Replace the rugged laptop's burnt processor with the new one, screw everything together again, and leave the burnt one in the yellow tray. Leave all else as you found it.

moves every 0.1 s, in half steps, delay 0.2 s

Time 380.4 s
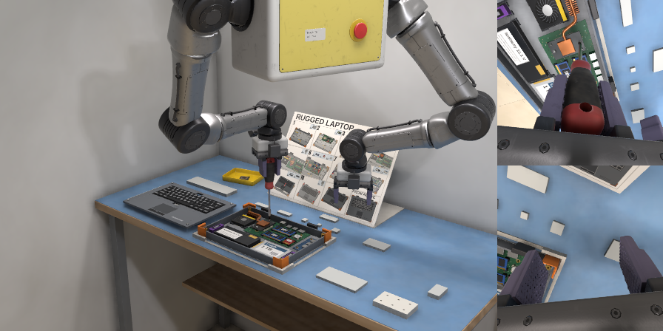C520 R577681665503598517599500485082e639604616 L517665678500600500598500521031e462610618

L502502500500618500500
L502502500500618500500
L502502498500618500500e481460543
L502502498500618502500
L500502498500618502500
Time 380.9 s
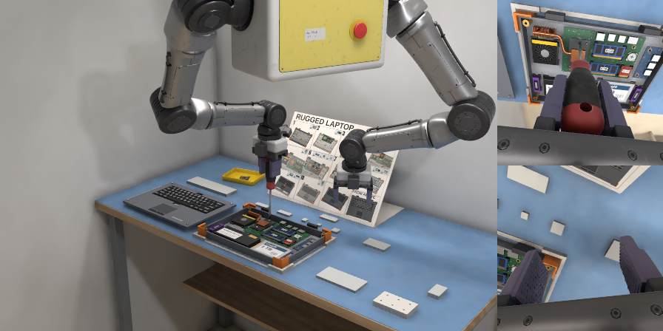C520 R577681665503598517599500485082e639604616 L517665678501600500564500423031e455601628

L500502500500618500500
L500502500500618500500
L500502500500618502500
L500502500502620502500
L500502500502620500500e502458534
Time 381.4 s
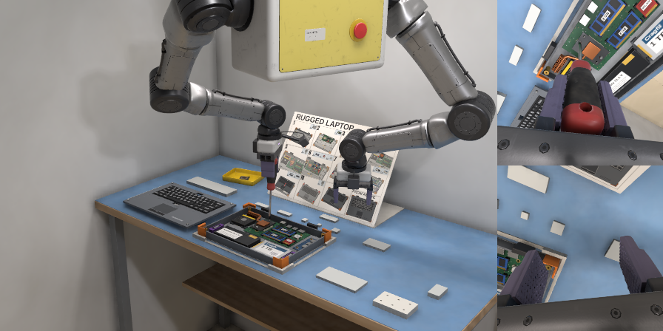C520 R577681665503598517599500485082e639604616 L517665678501600499461500408031e452591638

L500502500502618500500
L500502500502618502500
L500502500502618502500
L500502502500618500500
L500502502500618500500
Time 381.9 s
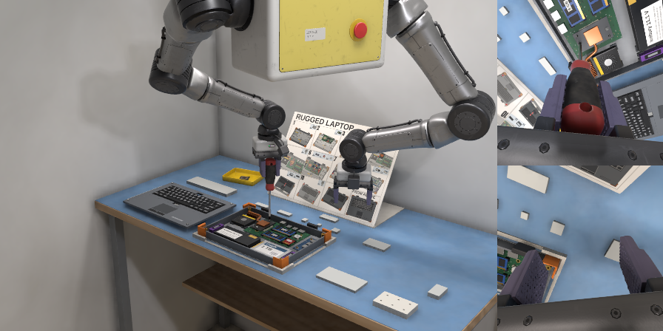C520 R577681665503598517599500485082e639604616 L517665677500600500400500492031e452580646

L500502502502618500500
L502502500502612500500
L502502500502572500500e514478516
hold
L502502500502504500500
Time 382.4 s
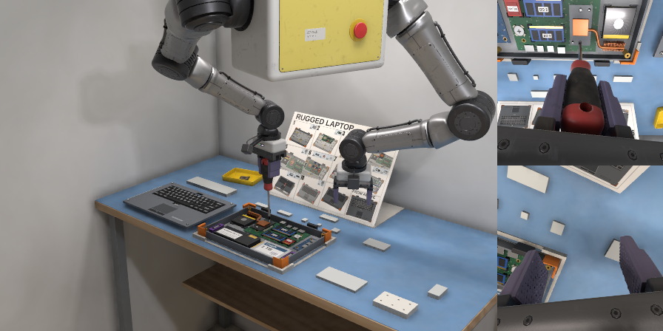C520 R577681665503598517599500485082e639604616 L517665678500600499442501582031e455572652

hold
L502500502
L502492502500492500500
L500484500500476500500
L500484500502438500500
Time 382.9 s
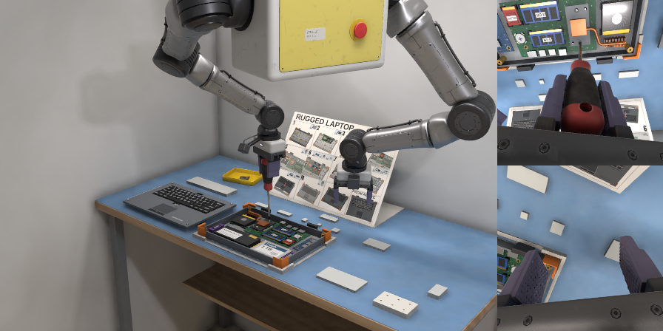C520 R577681665503598517599500485082e639604616 L517665677500600500446500584031e455570653

L502492500502400500500
L504496498500382500500
L502494498500378500500
L500494500500378500500
L502496500500378500500e491532477
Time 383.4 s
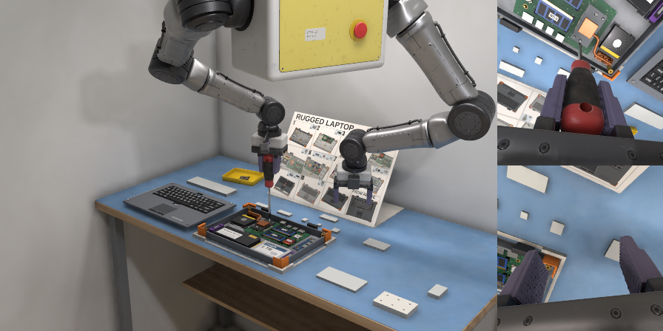C520 R577681665503598517599500485082e639604616 L517662677500600500403500524031e452574650

L502498502500380500500
L502500502502378500500
L502500500502378500500
L502500500500378500500
L502500502500378500500
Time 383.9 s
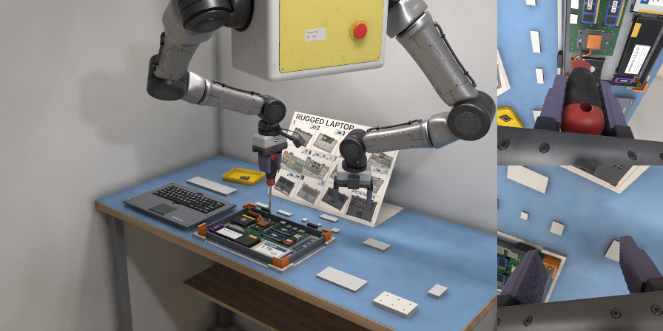C520 R577681665503598517599500485082e639604616 L517662677500600500437500423031e450584643

L500500504500378500500e509536471
L500500502500380500500
L498500502500378500500
L500502500500378500500
L500500502502378502500
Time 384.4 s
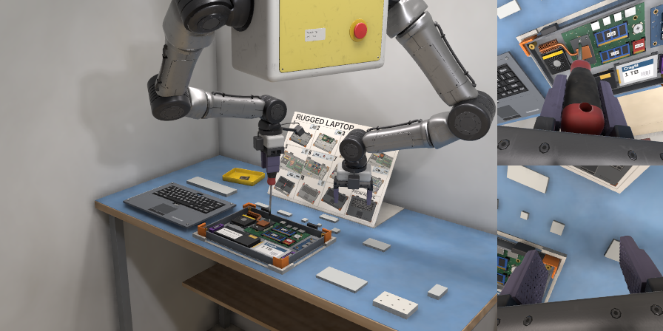C520 R577681665503598517599500485082e639604616 L518661678500600500542500409031e452594634

L500500502502378502500e522536463
L500500500500378500500
L498500500500380500500
L498500500502378500500
L498500500502378500500e535532459
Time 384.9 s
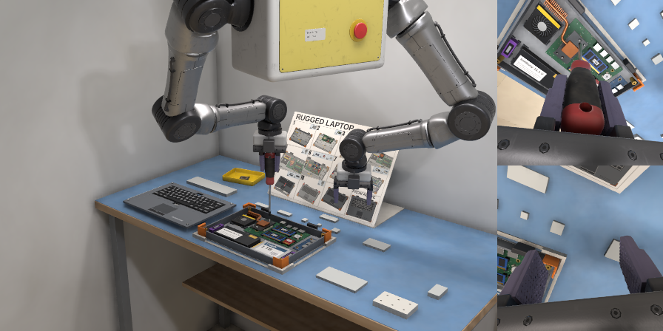C520 R577681665503598517599500485082e639604616 L517662678500600499600500500031e457605624

L498500498500378500500
L500500498500380500500
L500500498500380502500e550528460
L500502498500378502500
L500504500502378500500e558520463
